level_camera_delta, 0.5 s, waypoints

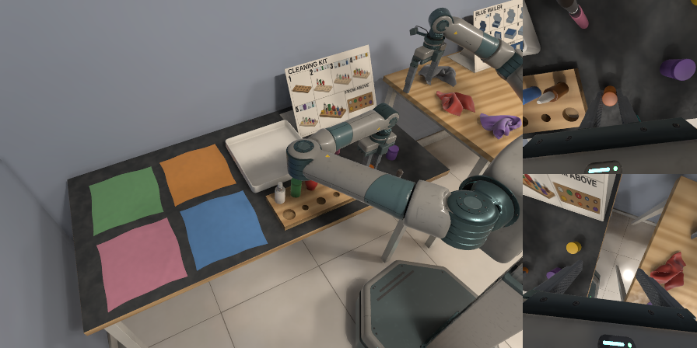R 620 812 1203, 0 100 0, 83 0 56, 128. L 382 973 876, 0 100 -1, 90 0 43, 32. Base. Camera 1810, -3 75 66, 100 4 0

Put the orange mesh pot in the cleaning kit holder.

R500500500500500500500 L493445496501500500497
